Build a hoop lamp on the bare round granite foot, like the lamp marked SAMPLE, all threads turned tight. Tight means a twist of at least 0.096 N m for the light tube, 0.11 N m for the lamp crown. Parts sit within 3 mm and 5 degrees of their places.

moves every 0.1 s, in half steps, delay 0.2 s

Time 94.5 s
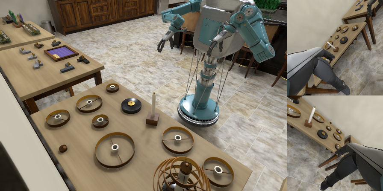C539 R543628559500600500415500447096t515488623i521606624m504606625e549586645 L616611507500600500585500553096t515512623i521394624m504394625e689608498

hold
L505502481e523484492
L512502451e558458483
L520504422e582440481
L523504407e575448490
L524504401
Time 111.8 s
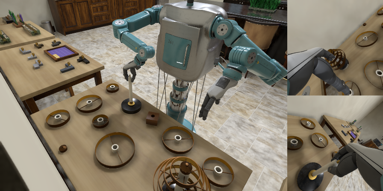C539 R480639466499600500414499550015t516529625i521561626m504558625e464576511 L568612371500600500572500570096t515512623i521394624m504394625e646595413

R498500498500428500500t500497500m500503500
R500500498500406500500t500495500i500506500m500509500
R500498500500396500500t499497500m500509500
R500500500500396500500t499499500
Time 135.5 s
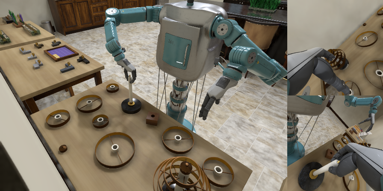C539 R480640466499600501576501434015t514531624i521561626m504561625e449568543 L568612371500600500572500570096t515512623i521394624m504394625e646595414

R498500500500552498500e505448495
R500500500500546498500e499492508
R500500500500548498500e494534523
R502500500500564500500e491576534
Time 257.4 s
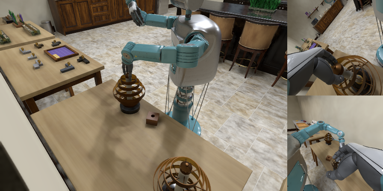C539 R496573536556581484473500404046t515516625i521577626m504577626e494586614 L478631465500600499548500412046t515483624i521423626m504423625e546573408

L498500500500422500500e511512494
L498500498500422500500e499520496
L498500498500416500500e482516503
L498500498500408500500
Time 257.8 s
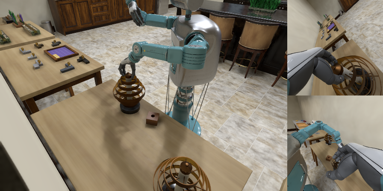C539 R496573536556582484473500404046t515516625i521577626m504577626e494585614 L478631465500600500591500458046t515483624i521423626m504423625e552575406

L496498499500400502500
L496498499500396502500
L498500500500394500500e414464556
L500500500500394500500
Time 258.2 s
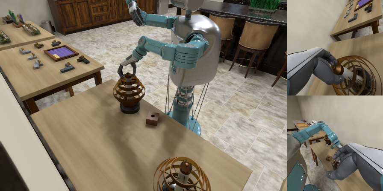C539 R496573536556582484473500404046t515516625i521577626m504577626e494586613 L478631465500600500598500518046t515483624i521423626m504423625e546574408

L500500498500394500500e420466572
L500500498500396498500
L502500500500396498500e439474573
L502502500500396498500e450474569
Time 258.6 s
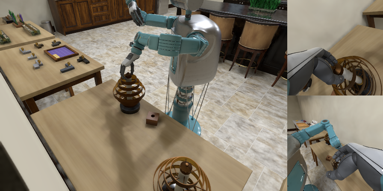C539 R496573536556582484473500404046t515516625i521577626m504577626e494585613 L477631465500600500550500586046t515483624i521423626m504423625e525566425

L500500498498394500500e459472570
L502500500498396500500e468470566
L502498500498420500500
L500498500500460500500
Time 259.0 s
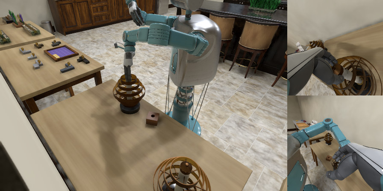C539 R496573536556582484473500404046t515516625i521577626m504577626e494585614 L478631465500600500476500597046t515483624i521423626m504423625e517560439

hold
L500500500
L500500500500500500500
hold
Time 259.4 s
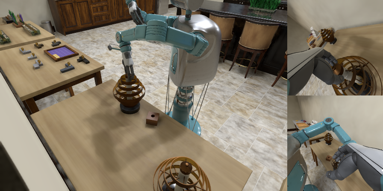C539 R496573535556582484473500404046t515516625i521577626m504577626e494585614 L478631465500600500459500591046t515483624i521423626m504423625e515560441

Lt500497500i500504500m500502500
L500500500t500495500i500506500m500505500
Lt500495500i500506500
L500500500500502502500t500495500i500506500m500505500
Lt500501500i500506500m500504500
Li500502500m500504501
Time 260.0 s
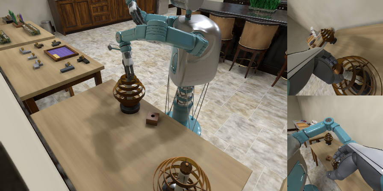C539 R496573536556582484473500404046t515516625i521577626m504577626e494585614 L478631465500600500459500591038t515480625i521428626m504427625e515560441

Lm500505500
L500500502500502500500t500498500i500503499m500501500
L500500502500510500500t501490499i500508498m500501499
L498500500500544500500t501484497i500512497m500503498e513484492
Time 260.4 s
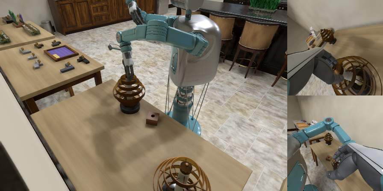C539 R496573535556582484473500404046t515516625i521577626m504577626e494585614 L478631464499600500460500591036t515482625i521430626m504431626e516560441

L498500500500582500500m500504498
L498500500500602500500t501485497i500512497m500505498
L498500500500606500500t501484496i499513496m500506498
L500500502500606500500t501482496i499515496e555496438
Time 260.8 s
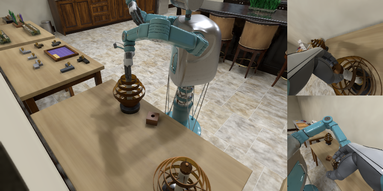C539 R496573536556582484473500404046t515516625i521577626m504577626e494585614 L478631465500600500500500600033t515479624i521432626m504431625e518558438

L500500502500606500500t501479495i499515496m501507498e561518427
L500500502500606500500
L500500502500606500500
L502500502500606498500e583558424
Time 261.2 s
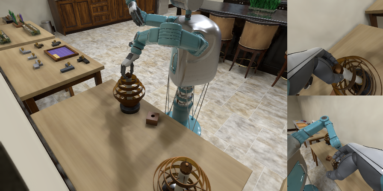C539 R496573536556581484473500404046t515516625i521577626m504577626e494585614 L477631465500600500577500564032t515479624i521432626m504432625e533561421

L502500502500606498500
L502500500502602500500
L502500500502596500500
L502500500502590500500
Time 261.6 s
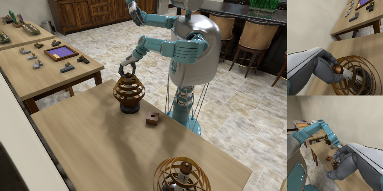C539 R496573535556581484473500404046t515516625i521577626m504577626e494586614 L478631465500600499600500501032t515479624i521432626m504431625e545570410

L500500500502584500500
L500500498500582498500e493522497
Re500498500 L500500498500584498500t503480495m500507498e478530504
L500500500500588500500
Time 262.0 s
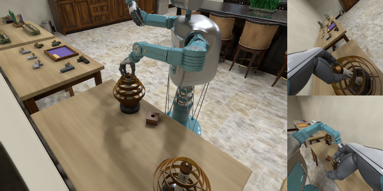C539 R496573536556582484473500404046t515516625i521577626m504577626e494586614 L478631466500600500581500441032t515479624i521432626m504431625e553576405

L502500498500594500500
L502500498500602500500
L502500500500608500500
L502500498500608500500
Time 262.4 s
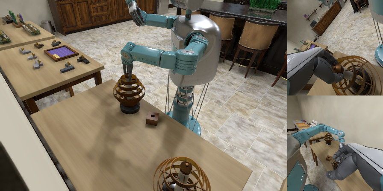C539 R496573536556582484473500404046t515516625i521577626m504577626e494585614 L478631465500600500518500402032t516479624i521432626m504432625e542581409

L500500498498608500500
L500500500498608500500e423492563
L500500498498606500500
L500500498498606500500e440488564
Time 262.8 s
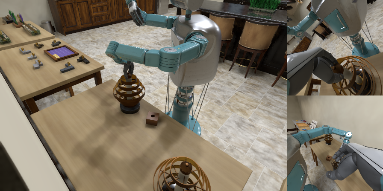C539 R496573536556582484473500404046t515516625i521577626m504577626e494585614 L478631465500600500451500413032t516479624i521432626m504432625e530582417

L500500498498608500500e447484563
L500500498498608500500e461464559
L498500498498606500500e474450553
L498500498498606502500t500480495e482456541
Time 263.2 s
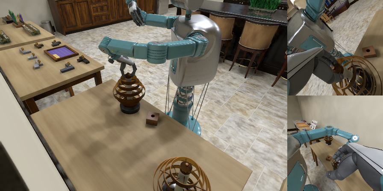C539 R496573536556582484473500404046t515516625i521577626m504577626e494585614 L478631465500600501402500482032t516479624i521432626m504432625e515578433

L500500498498576500500
L500500500498534500500
hold
hold
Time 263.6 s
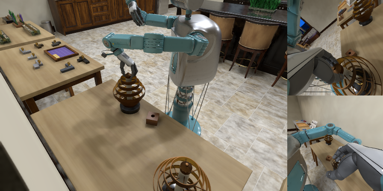C539 R496573536556582484473500404046t515516625i521577626m504577626e494585614 L478631465501600500406501535032t516479624i521432626m504432625e512572439

hold
Lt500487497i499510497m500504498
Lt500497500i500502500m500501500
Lt500501500i500499500m500499500
L500500500500496502500t500501500i500499500m500498500
L498500500500484500500t500501500i500498500m500498500
L498500500500468500500t500502500i500498500m500498500e500502498
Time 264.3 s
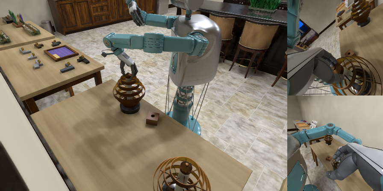C539 R496573536556582484473500404046t515516625i521577626m504577626e494585614 L478631465500600500406500534036t516481625i522430626m504430625e513572439

L500502502500438500500t500505500i500492500m500494500
L500500502500410500500t499503500i499492499e518504473
L500500500500398500500t499501500i499495499
L500500500500396500500i500499500
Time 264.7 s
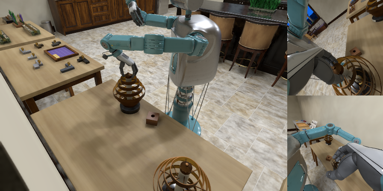C539 R496573536556581484473500404046t515516625i521577626m504577626e494585614 L478632465500600500400500492045t516484625i521423626m504425625e514573436

L500500500500396500500i500501500e545504442
L500500500500396500500
L500500500500396500500i500501500e565494437
L500498500502396500500
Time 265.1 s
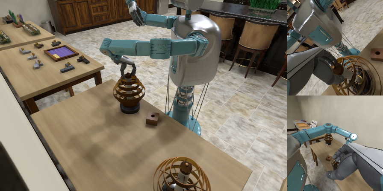C539 R496573536556581484473500404046t515516625i521577626m504577626e494585614 L478632465500600499427499432046t515484625i521422625m504424625e520574428

L500498502502396500500
L500502502500396500500
L500500500500396502500
L500500500500398502500
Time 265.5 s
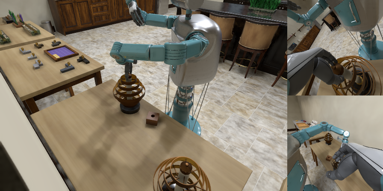C539 R496573536556582484473500404046t515516625i521577626m504577626e494585614 L478631465501600499495500400046t515484625i521423626m504424625e534574415

L500498500502408500500
L498498502502418500500
L498500502500422500500
L498500500500422500500e515504493
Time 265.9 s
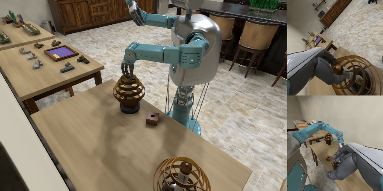C539 R496573536556582484473500404046t515516625i521577626m504577626e494585614 L478631465500600500561499421046t515484625i521423626m504424625e549573407

L498500498500422500500e499522496
L498500498500416500500e482528501
L498498498500406502500
L498498498500400502500
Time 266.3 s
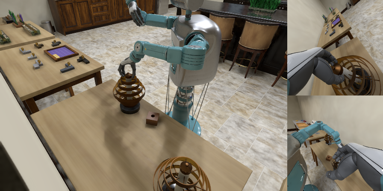C539 R496573535556582484473500404046t515516625i521577626m504577626e494585614 L478632465501600500596499473046t515484625i521423626m504424625e551576406

L498498498500398502500
L498500498500396500500
L498502498500394500500e413466565
L500502500500394500500
